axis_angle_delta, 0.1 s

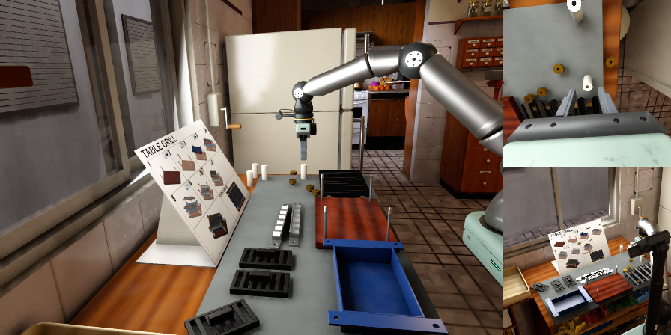R 589 -305 103, 0 0 -100, 0 -100 0, 42. Base. Camera 568 865 410, 17 -94 -29, -98 -17 -5

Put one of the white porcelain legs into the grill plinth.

position: 0.1 0.0 -0.2; rotation: -0.39 -0.92 0.00 0.3
base: 0.0 0.0 0.0
